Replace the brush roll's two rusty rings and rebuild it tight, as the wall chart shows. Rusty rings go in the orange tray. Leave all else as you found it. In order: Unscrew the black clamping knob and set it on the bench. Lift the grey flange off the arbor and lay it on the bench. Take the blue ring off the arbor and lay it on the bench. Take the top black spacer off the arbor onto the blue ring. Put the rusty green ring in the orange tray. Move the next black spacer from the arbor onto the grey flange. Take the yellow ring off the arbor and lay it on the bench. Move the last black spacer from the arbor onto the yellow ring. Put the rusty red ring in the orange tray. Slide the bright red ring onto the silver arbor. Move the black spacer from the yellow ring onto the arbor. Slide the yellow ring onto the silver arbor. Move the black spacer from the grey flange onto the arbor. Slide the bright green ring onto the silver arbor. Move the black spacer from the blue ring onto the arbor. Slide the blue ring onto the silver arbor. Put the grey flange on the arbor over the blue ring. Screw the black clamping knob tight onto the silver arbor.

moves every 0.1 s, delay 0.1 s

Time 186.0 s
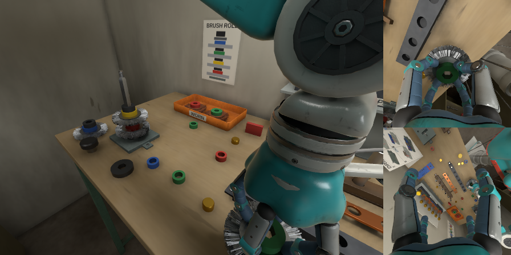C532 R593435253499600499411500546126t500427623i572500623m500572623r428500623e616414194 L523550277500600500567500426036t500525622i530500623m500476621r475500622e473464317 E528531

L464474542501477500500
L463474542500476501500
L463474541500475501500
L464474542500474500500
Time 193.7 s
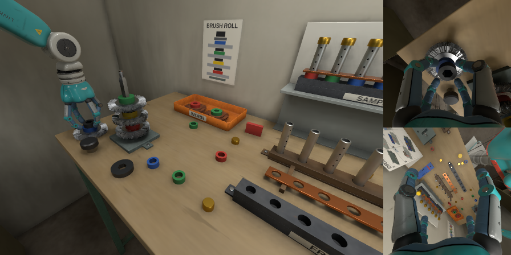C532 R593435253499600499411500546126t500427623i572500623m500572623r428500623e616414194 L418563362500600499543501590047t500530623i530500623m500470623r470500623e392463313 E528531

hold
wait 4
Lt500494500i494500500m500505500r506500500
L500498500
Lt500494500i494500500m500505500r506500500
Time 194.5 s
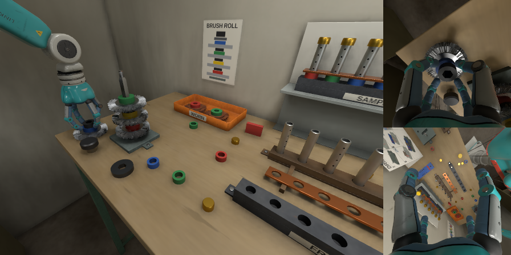C532 R593435253499600499411500546126t500427623i572500623m500572623r428500623e616414194 L418563362500600500544501590042t500527623i528500624m500472623r472500624e392463313 E528531

L500499500t500494500i494500500m500506500r506500500
L500499500t500494500i494500500m500505500r506500500
Lt500494500i494500500m500506500r506500500
Lt500496498i494500498m500506498r506500498
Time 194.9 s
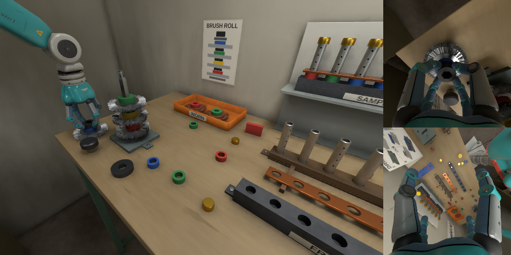C532 R593435253499600499411500546126t500427623i572500623m500572623r428500623e616414194 L418563362500600500544500590032t500521624i523500624m500476624r477500624e392464313 E528531

Lt500491495i486500493m500514493r514500493
Lt500486492i479500489m500521489r521500489
Lt500484492i478500488m500522488r522500488
L499495499t500485493m500521490
L499488499r521500489
L501477500501501500500
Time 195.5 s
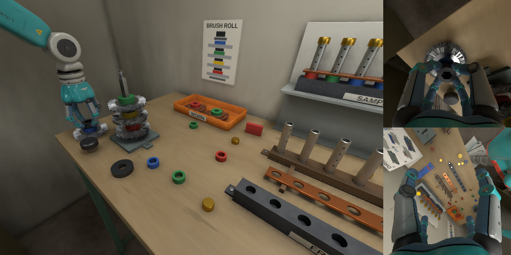C532 R593435253499600499411500546126t500427623i572500623m500572623r428500623e616414194 L417562362500600499544501590029t500520623i521500623m500478623r479500623e392463313 E528531

L502466499501504500500
L506456498500508500500
L511447497499511500500
L519444496500514500500
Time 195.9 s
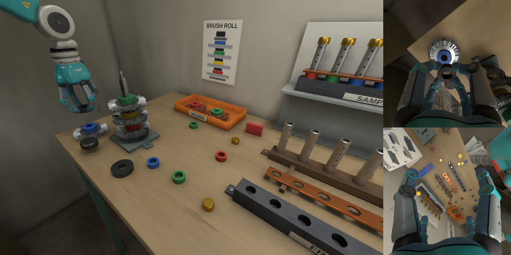C532 R593435253499600499411500546126t500427623i572500623m500572623r428500623e616414194 L420547362500600500551500586029t500520623i521500623m500478623r479500623e388457310 E528531

L528445494500516500500
L536451491500517500500e506483500
L543457490499517500500e513484505
L546463490499516500500
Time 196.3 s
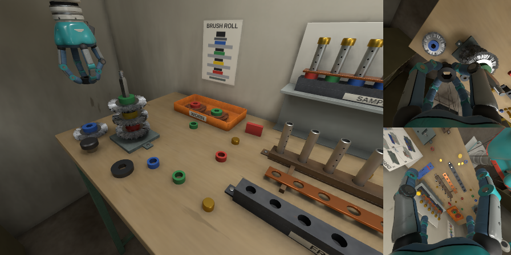C532 R593435253499600499411500546126t500427623i572500623m500572623r428500623e616415194 L433525359500600501569500572029t500520623i521500623m500478623r479500623e388449307 E528531

L546469490500514500500
L541478490500511500500
L532489492500507500500
L521497495500504500500
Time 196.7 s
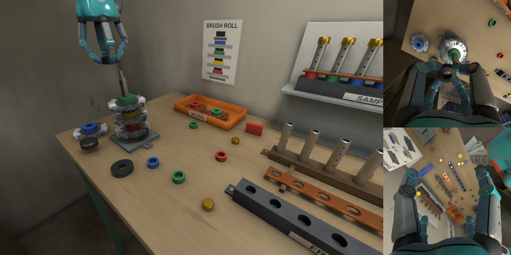C532 R593435253499600499411500546126t500427623i572500623m500572623r428500623e616414194 L451514356499600500582500558029t500520623i521500623m500478623r479500623e395444311 E528531

L510502497
L502503499
hold
L499500499500500499500
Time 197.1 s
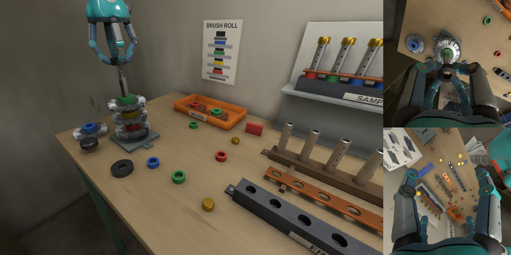C532 R593435253499600499411500546126t500427623i572500623m500572623r428500623e616414194 L455515355499600500583500556029t500520623i521500623m500478623r479500623e399444314 E528531

L500499499
hold
L500502500
L501508500500501500500
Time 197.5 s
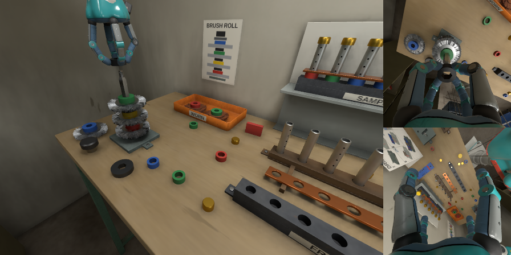C532 R593435253499600499411500546126t500427623i572500623m500572623r428500623e616414194 L455515355500600500583500556029t500520623i521500623m500478623r479500623e399445313 E528531

L501513500
L500514500
L499514500
L499514499
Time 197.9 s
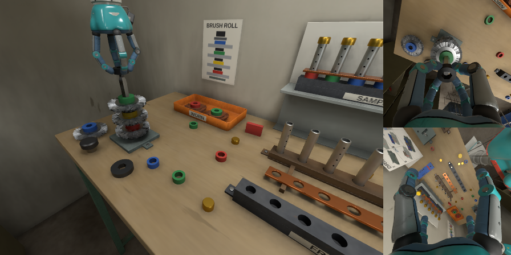C532 R593435253499600499411500546126t500427623i572500623m500572623r428500623e616414194 L456521355500600500584500555029t500520623i521500623m500478623r479500623e400447315 E528531

L499516499
L500520499
L500520499e505505504
L500519499
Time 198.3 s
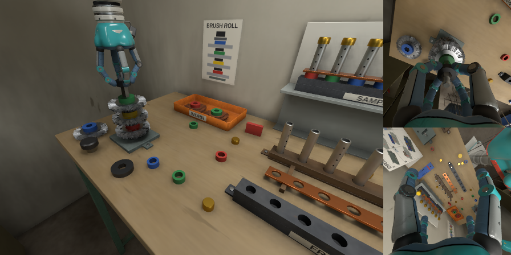C532 R593435253499600499411500546126t500427623i572500623m500572623r428500623e616414194 L456529355500600500584500555029t500520623i521500623m500478623r479500623e401450316 E528531

L500515500
L500512499
L500507499
hold
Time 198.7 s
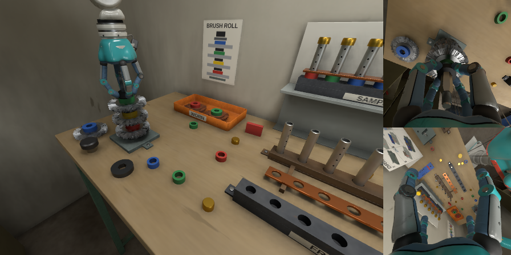C532 R593435253499600499411500546126t500427623i572500623m500572623r428500623e616414194 L456536355500600500584500555029t500520623i521500623m500478623r479500623e402452317 E528531

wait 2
L500500500t500489495i484500493m500516493r516500493
L500499500t500496498i494500498m500506498r506500498
Lt500501500i501500500m500499500r499500500
Lt500502500i502500500m500498500r498500500
Lt500503500i503500500m500497500r497500500
L500498499t500504500i504500500m500496500r496500500
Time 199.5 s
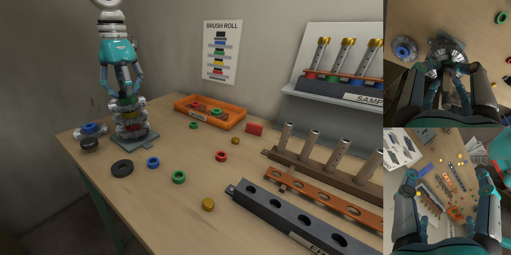C532 R593435253499600499411500546126t500427623i572500623m500572623r428500623e616414194 L456536355500600500584500555034t500522623i524500623m500475623r477500623e402452317 E528531

L499489499t500510500i509500500m500490500r491500500
L499477499m500493500
L500464499
L499456499m500499500
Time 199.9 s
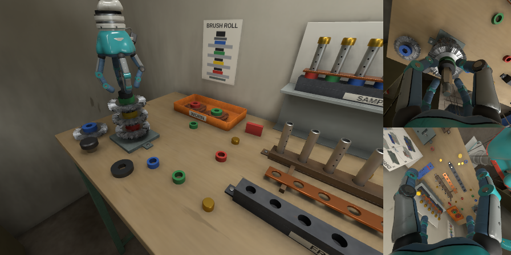C532 R593435253499600499411500546126t500427623i572500623m500572623r428500623e616414194 L456530355500600500584500555050t500531623i531500623m500468623r469500623e401450316 E528531

L495459500500499500500i501500500
L490468501500497500500
L479486504500495500500
L469504506500492500500
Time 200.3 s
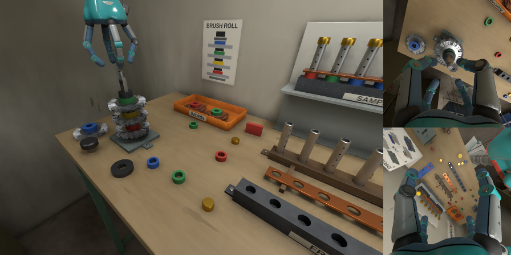C532 R593435253499600499411500546126t500427623i572500623m500572623r428500623e616414194 L453515356500600501582499558052t500533623i533500623m500467623r467500623e398445313 E528531

L460522507499489500500
L457532508500486500500e485508492
L456537508500484501500
L458539508500482500500
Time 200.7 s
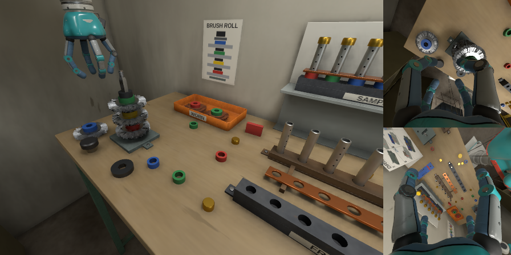C532 R593435253499600499411500546126t500427623i572500623m500572623r428500623e616414194 L436525359500600500570500571052t500533623i533500623m500467623r467500623e391447309 E528531

L462543507500483500500
L467546506500484500500
L475548504500486500500
L484544502501489500500
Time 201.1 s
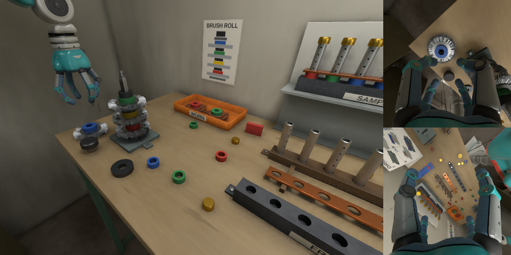C532 R593435253499600499411500546126t500427623i572500623m500572623r428500623e616414194 L420544362500600499551501586052t500533623i533500623m500467623r467500623e388454309 E528531

L492535501501493501500
L496524500501496501500
L499511500
L500503499
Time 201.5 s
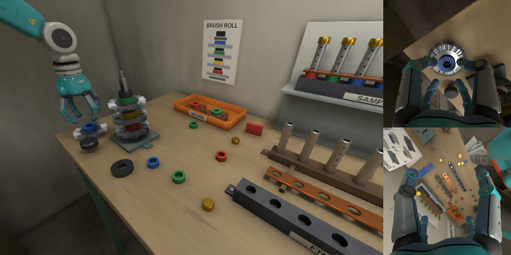C532 R593435253499600499411500546126t500427623i572500623m500572623r428500623e616414194 L417558362499600500543500590052t500533623i533500623m500467623r467500623e390461311 E528531

hold
hold
hold
L499504500500499500500
L499511500e505505504
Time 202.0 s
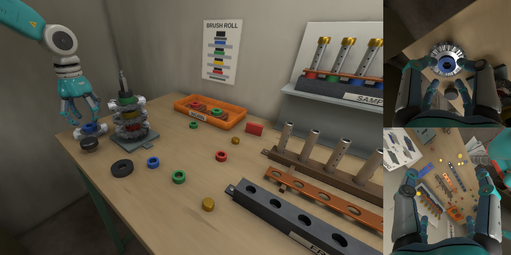C532 R593435253499600499411500546126t500427623i572500623m500572623r428500623e616414194 L417559362499600500543500590052t500533623i533500623m500467623r467500623e390461312 E528531

L499514499500499500500e506507505
L500512500e505507504
L499509499e503507503
L500506500e504504503
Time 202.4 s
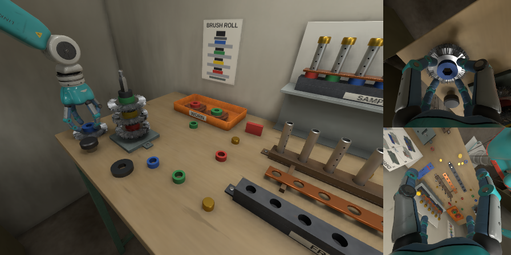C532 R593435253499600499411500546126t500427623i572500623m500572623r428500623e616414194 L417565362499600500542500591052t500533623i533500623m500467623r467500623e392464313 E528531

L500503499
L500500499
hold
hold
hold
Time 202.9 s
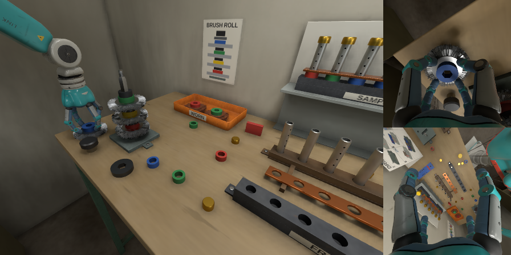C532 R593434253499600499411500546126t500427623i572500623m500572623r428500623e616414194 L417566362500600500542500591052t500533623i533500623m500467623r467500623e393464314 E528531

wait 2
L499500500t500495500i495500500m500505500r506500500
L499501500
Lt500495500i495500500m500505500
L500500499t500495500i499500500m500505500r506500500
Lt500495500m500505500r500500499
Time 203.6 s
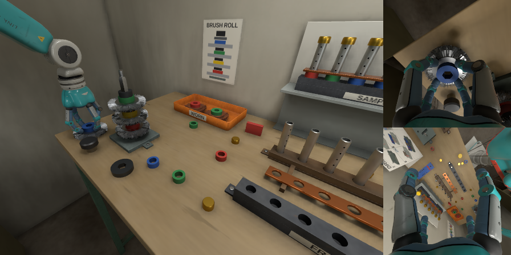C532 R593434253499600499411500546126t500427623i572500623m500572623r428500623e616414194 L417566362500600500541500591043t500528623i530500624m500471623r472500623e393465314 E528531

Lt500497500m500505500r499500500
Lt500501500m500502500
Lt500494498i490500497m500508497r510500498
Lt500488495i482500493m500516493r518500493
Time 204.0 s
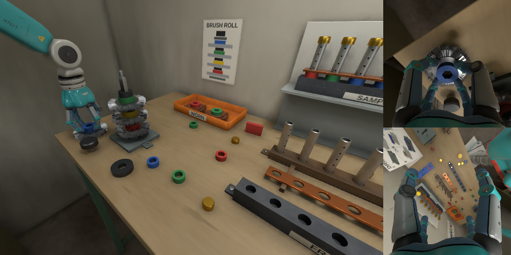C532 R593434253499600499411500546126t500427623i572500623m500572623r428500623e616414194 L417566362500600500541500591039t500526624i531500624m500474623r472500623e393465314 E528531

Lt500483493i476500490m500521490r523500490
Li476500490
L500498499
L500492499
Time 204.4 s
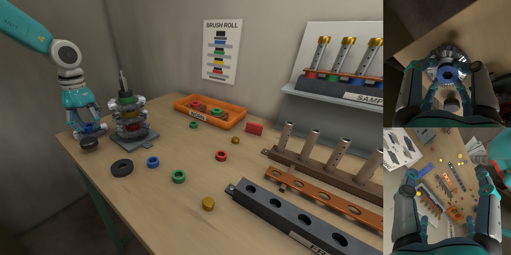C532 R593434253499600499411500546126t500427623i572500623m500572623r428500623e616414194 L417566362499600500542500591035t500525623i530500623m500476622r475500623e393465314 E528531

L500483499
L501470500500502499500
L502458499500505499500
L504447499500508500500
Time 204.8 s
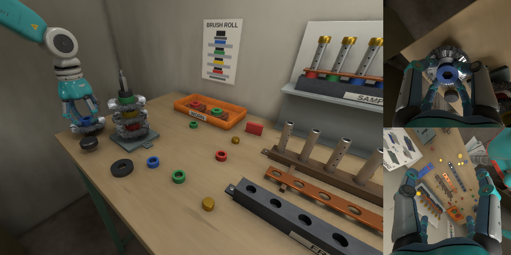C532 R593434253499600499411500546126t500427623i572500623m500572623r428500623e616414194 L417558362500600500543500590035t500525623i530500623m500476622r475500623e391461312 E528531

L508440498500511500500
L514438497500513500500
L520440495500515500500
L528444494499516500500
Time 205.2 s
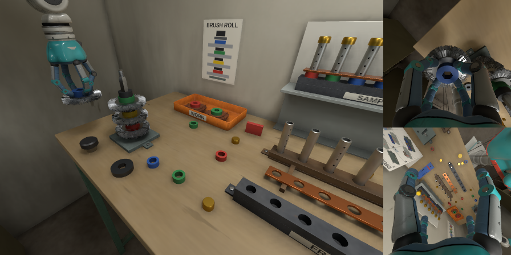C532 R593434253499600499411500546126t500427623i572500623m500572623r428500623e616414194 L422533361500600501558500582035t500525623i530500623m500476622r475500623e386452307 E528531

L535448492499515500500e508484502
L543455491500515500500e513485506
L547462490500514500500i475500489m501520491e518487510
L546471490500512500500m501520491e521491512
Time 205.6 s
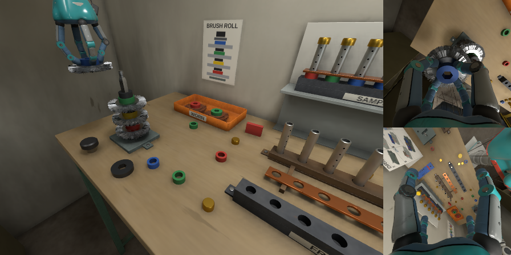C532 R593435253499600499411500546126t500427623i572500623m500572623r428500623e616414194 L438514358500600500575500567035t500524623i530500623m500476622r475500623e388445307 E528531

L542481490500509500500m502520491e522492512
L532496492500506500500m502520491e518498511
L520508495500504499500m502520491e512503509
L509512497m502520491
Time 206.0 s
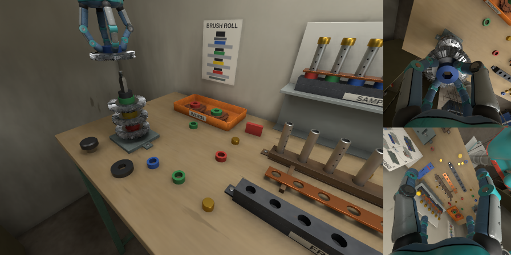C532 R593435253499600499411500546126t500427623i572500623m500572623r428500623e616415194 L454509355499600500582500557035t500525623i530500623m500476622r475500623e397442312 E528531

L502507499m502520491
L499502499500500500500m502520491
L500499499m502520491
Lm502520491
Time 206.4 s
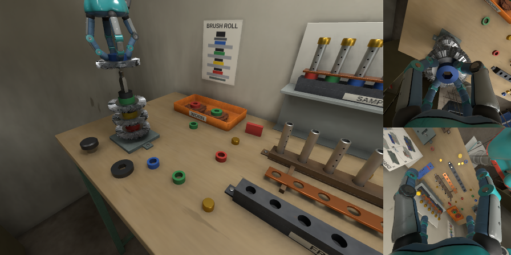C532 R593435253499600499411500546126t500427623i572500623m500572623r428500623e616415194 L455512355500600500583500556035t500525623i530500623m500476622r475500623e399444313 E528531

Li475501489m502520491
L499499499i475501489m502520491
L499505500i475501489m503520491
L499511500500499500500i475501489m503520491
L499514500i475501489m503520491r521501491
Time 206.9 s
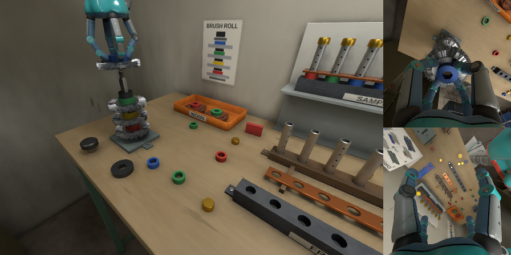C532 R593435253499600499411500546126t500427623i572500623m500572623r428500623e616415194 L455513355500600500583500556035t500525623i530500623m500476622r475500623e399444313 E528531

L500515499i475501489m503520491r521501491
L500515499i475501489m503520491r521501491
L500515499i475501489m503520491r521501491
L500516499m503520491r521501491
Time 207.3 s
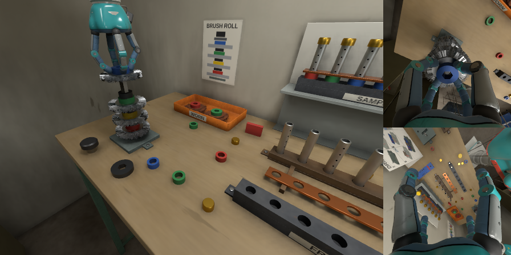C532 R593435253499600499411500546126t500427623i572500623m500572623r428500623e616415194 L455521355500600500582500557035t500524623i530500623m500476622r475500623e399447315 E528531

L500517499i475501489m503520491r520501491
L500514499m503520491r520501491
L500509499i475501489m503520491r520501491
L500504499i475501489m504520491r520501491
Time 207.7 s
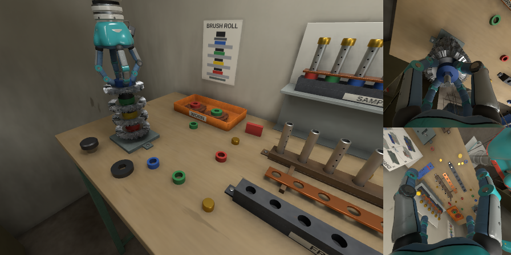C532 R593435253499600499411500546126t500427623i572500623m500572623r428500623e616415194 L455528355500600500582500557035t500524623i530500623m500476622r475500623e400450316 E528531

Lm504520491r520501491
Lm504520491r520501491
Li476501490m504520492
Lt500489495i481501493m503515494r516501494
Lt500496498i493500498m501505498r505500498
L499500499t500501500i501500500m500499500r499500500
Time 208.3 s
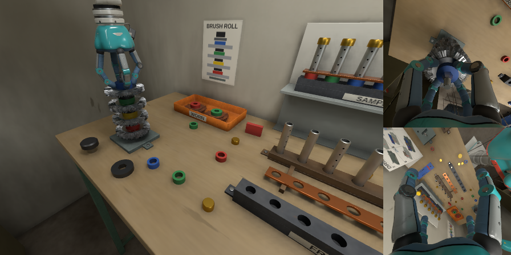C532 R593435253499600499411500546126t500427623i572500623m500572623r428500623e616415194 L455529355500600501582500557035t500525623i530500623m500476623r475500623e400450316 E528531

Lt500502500i502500500m500498500r498500500
Lt500503500i504500500m500497500r497500500
Lt500504500i505500500m500496500r496500500
L499498499t500513500i512500500m500487500r490500500
L499490499t500514500i513500500m500486500
